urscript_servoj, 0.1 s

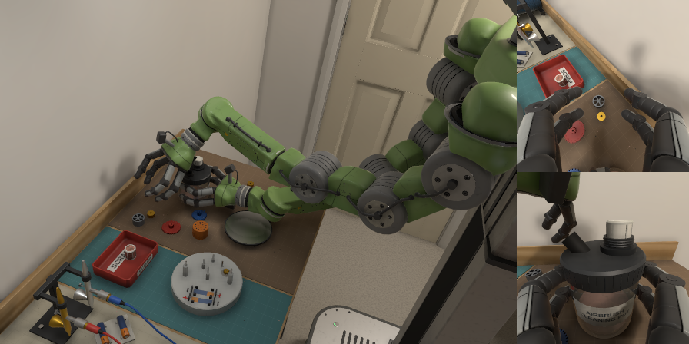R joints -36 -1 39 46 82 44 -11, 679 45 51, 99 -4 -12, -4 -100 0, 73, tips 18 -44 146, 18 45 146, -18 46 146, -18 -45 146. L joints -17 34 33 34 106 101 -54, 737 171 107, 44 58 -69, 79 -62 -1, 60, tips 18 38 147, 18 -38 147, -18 -38 146, -18 38 146. Torso joints 643. Base. Camera 264 901 828, 20 -77 -60, -93 -34 12
servoj([-0.6272, -0.0193, 0.6851, 0.8066, 1.4385, 0.7674, -0.1938]) # right
rq_move(107) # right
set_thumb([0.018, -0.044, 0.146]) # right
set_index([0.018, 0.045, 0.146]) # right
set_middle([-0.018, 0.046, 0.146]) # right
set_ring([-0.018, -0.045, 0.146]) # right
servoj([-0.3053, 0.5975, 0.5838, 0.5864, 1.8422, 1.7562, -0.9419]) # left
rq_move(134) # left
set_thumb([0.018, 0.038, 0.147]) # left
set_index([0.018, -0.038, 0.147]) # left
set_middle([-0.018, -0.038, 0.146]) # left
set_ring([-0.018, 0.038, 0.146]) # left
set_torso([0.643])
set_base([0.000, 0.000, 0.0000])

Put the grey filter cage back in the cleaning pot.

servoj([-0.6276, -0.0191, 0.6856, 0.8055, 1.4418, 0.7685, -0.1943]) # right
rq_move(138) # right
set_thumb([0.018, -0.014, 0.141]) # right
set_index([0.019, -0.001, 0.133]) # right
set_middle([-0.017, 0.000, 0.133]) # right
set_ring([-0.017, 0.001, 0.132]) # right
servoj([-0.2281, 0.5993, 0.5318, 0.5932, 1.9801, 1.6268, -0.9523]) # left
rq_move(133) # left
set_middle([-0.018, -0.037, 0.146]) # left
set_base([0.000, 0.000, 0.0001])
